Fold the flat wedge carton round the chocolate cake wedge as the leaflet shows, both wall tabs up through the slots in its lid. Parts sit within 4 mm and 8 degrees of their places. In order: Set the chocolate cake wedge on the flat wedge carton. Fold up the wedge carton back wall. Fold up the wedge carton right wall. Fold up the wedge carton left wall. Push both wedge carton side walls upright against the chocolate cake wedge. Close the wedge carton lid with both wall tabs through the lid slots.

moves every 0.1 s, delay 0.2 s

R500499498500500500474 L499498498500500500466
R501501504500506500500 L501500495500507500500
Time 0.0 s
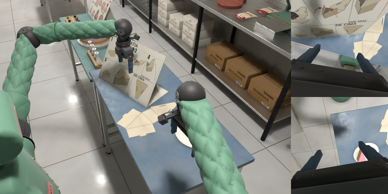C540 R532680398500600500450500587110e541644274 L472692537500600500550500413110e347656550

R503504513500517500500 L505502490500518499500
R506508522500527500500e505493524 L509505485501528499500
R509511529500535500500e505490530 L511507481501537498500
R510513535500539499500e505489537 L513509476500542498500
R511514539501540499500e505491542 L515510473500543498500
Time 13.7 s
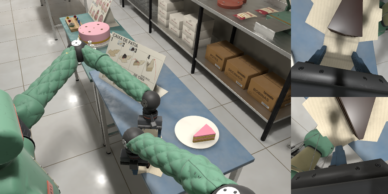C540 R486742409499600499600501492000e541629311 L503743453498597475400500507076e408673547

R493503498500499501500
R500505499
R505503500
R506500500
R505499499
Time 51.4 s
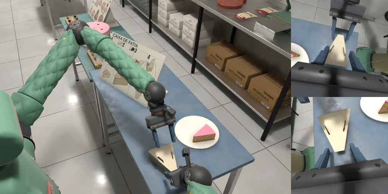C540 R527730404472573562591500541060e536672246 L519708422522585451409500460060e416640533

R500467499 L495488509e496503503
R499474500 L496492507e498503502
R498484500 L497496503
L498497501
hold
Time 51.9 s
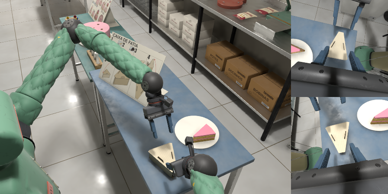C540 R527713403472573562591500541060e533667243 L517702427522585451409500459060e409640536

hold
hold
hold
hold
hold
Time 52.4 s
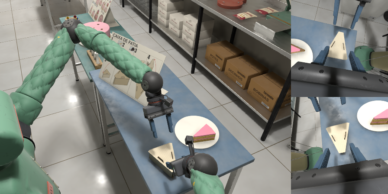C540 R527713403472573562591500541060e533667243 L517702427522585451409500460060e409640536

L499499500
hold
hold
hold
hold
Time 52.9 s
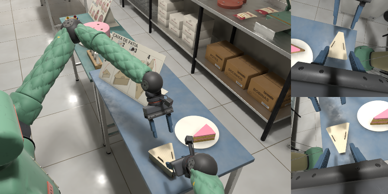C540 R527713403472573562591500541060e533667243 L517702427522585451409500460060e409640536

done
